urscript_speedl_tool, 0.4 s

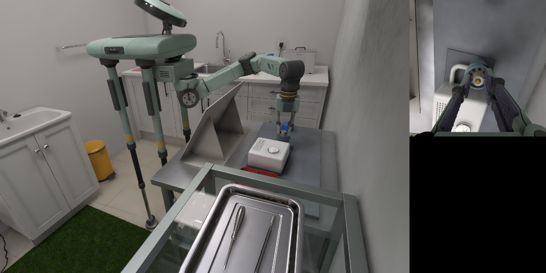R 306 434 813, 0 100 0, 96 0 -29, 26. Base. Camera 544, -3 48 88, 100 6 0

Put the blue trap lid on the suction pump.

speedl(in_tool([0.000, 0.000, -0.015, 0.00, 0.00, 0.00]), a=5)
rq_move(192)
set_base([0.000, 0.000, 0.000])
